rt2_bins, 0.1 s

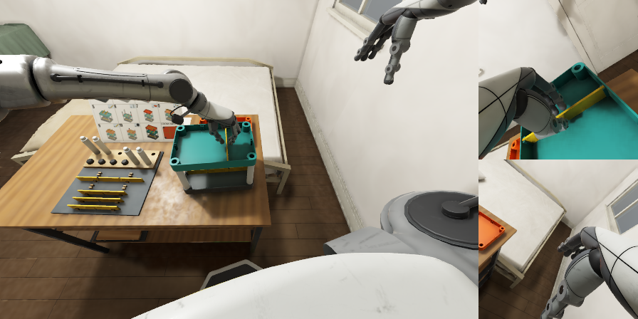R 443 -461 443, 0 0 -100, 95 -30 0, 104, tips 9 -10 133, 25 112 135, 6 113 135, -11 113 131. L 543 -106 199, -1 -7 -100, 22 97 -8, 13, tips 16 -36 134, 25 -65 135, 7 -65 135, -11 -43 71. Base. Head -17 52. Camera 127 -25 627, 59 -18 -79, -30 -95 0

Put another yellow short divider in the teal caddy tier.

0 128 128 128 128 128 128 0 128 128 128 128 128 128 128 128 128 128 128 128 128 134 139 128 128 132 223 128 128 128 128 128 128 128 128 128 128 128 128 128 128 128 128 128
